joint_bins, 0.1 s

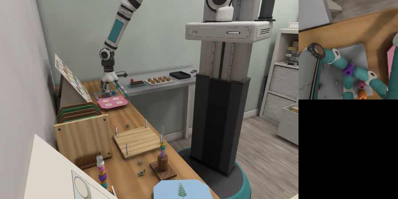R joints 58 73 76 0 31 -59, 372 -500 14, 0 0 -100, 100 1 0, 16, tips 0 -16 132, 108 -35 133, 10 13 132, -9 13 132, -109 -36 132. Torso joints 864. Camera 1028 454 444, -67 -64 -38, -68 73 -2

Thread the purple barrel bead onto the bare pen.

126 121 136 128 127 132 20 128 128 128 126 129 130 128 128 128 128 128 128 128 128 128 128
